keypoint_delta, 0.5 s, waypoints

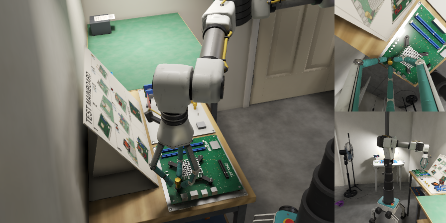R -8 624 539, 0 100 0, 95 0 32, 24, tips 0 -18 200, 15 9 199, -16 9 200. Camera 681, -3 60 80, 100 6 0

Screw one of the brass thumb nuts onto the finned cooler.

R500500500526500490474500510t500509500i494497500m508495500
